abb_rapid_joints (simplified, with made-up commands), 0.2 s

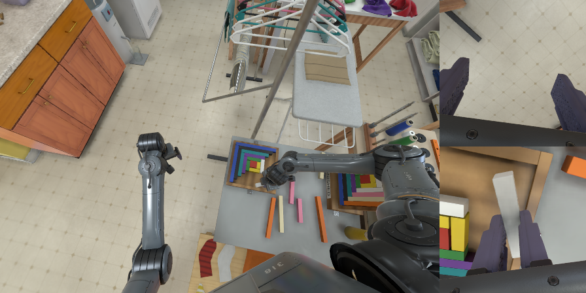R joints 23 58 -78 102 -44 -39 37, 245 -300 964, 0 0 -100, -97 23 0, 18. L joints 16 -5 -18 87 3 -104 16, 502 99 1129, 0 0 -100, 0 100 0, 94. Torso joints 757. Base. Camera 211 -23 1864, 33 -15 -93, -41 -91 0
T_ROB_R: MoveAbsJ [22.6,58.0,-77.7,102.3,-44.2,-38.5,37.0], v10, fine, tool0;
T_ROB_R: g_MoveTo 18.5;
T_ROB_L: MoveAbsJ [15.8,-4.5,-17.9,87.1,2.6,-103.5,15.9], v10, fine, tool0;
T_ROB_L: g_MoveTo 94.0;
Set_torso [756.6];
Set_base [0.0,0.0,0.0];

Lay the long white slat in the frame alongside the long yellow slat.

T_ROB_R: MoveAbsJ [24.4,52.3,-72.4,95.6,-50.7,-37.4,51.6], v300, fine, tool0;
T_ROB_R: g_MoveTo 0.5;
T_ROB_L: MoveAbsJ [15.8,-4.6,-17.9,87.1,2.6,-103.5,15.9], v10, fine, tool0;
Set_base [-0.2,-0.1,0.0];
